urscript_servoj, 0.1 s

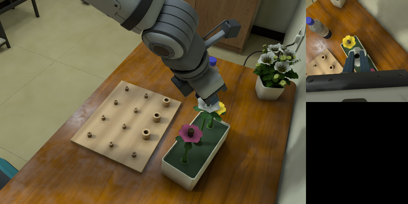R joints -31 48 74 31 34 125, 676 443 226, 24 47 -85, 89 -45 0, 12. Torso joints 524. Camera 803 25 631, -38 58 -72, 81 58 4
servoj([-0.5402, 0.8426, 1.2943, 0.5406, 0.5882, 2.1867])
rq_move(227)
set_torso([0.524])

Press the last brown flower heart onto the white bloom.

servoj([-0.5403, 0.8547, 1.2985, 0.5540, 0.5740, 2.1718])
rq_move(254)
